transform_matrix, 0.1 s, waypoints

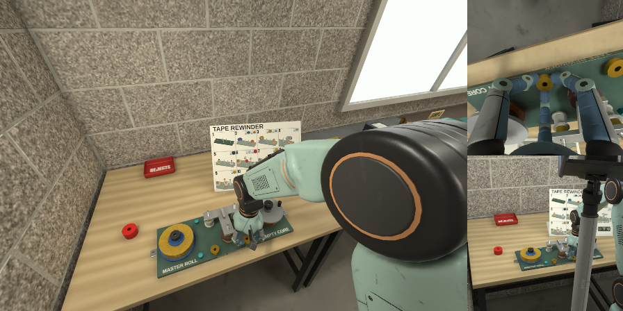R 408 138 17, -1 0 -100, 49 87 0, 24, tips 0 -20 146, 17 9 146, -18 10 146. Base. Camera 65 205 619, 81 -5 -58, -6 -100 0
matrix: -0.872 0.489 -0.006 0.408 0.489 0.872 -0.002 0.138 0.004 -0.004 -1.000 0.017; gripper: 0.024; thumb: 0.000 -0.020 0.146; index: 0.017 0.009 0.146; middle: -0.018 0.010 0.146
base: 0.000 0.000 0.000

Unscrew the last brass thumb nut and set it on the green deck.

matrix: -0.872 0.489 -0.006 0.409 0.489 0.872 -0.002 0.138 0.005 -0.004 -1.000 0.018; gripper: 0.010; thumb: 0.000 -0.021 0.146; index: 0.016 0.009 0.146; middle: -0.018 0.009 0.146
